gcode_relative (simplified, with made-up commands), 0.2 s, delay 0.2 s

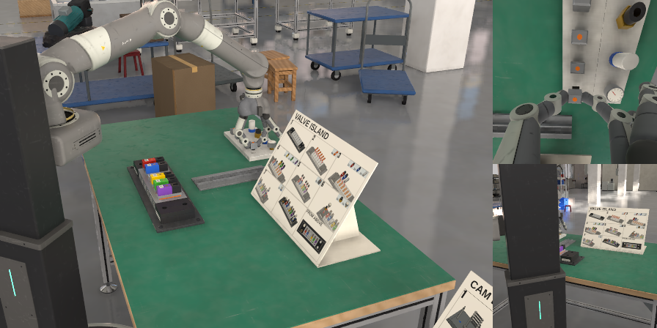R 703 -322 60, 0 0 -100, 69 -73 0, 22, tips 0 -24 176, 30 116 165, 0 21 178, -30 112 167. Base. Camera -970 -951 809, 84 33 -42, 37 -93 0

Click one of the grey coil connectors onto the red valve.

G91 G1 X-34.9 Y26.9 Z11.0 A0.0 B0.0 C0.0 S4.0
M100 (thumb) 0.0 16.4 -9.5
M100 (index) 0.0 -5.3 3.0
M100 (middle) 0.0 -23.0 -16.1
M100 (ring) 0.0 -1.0 0.6
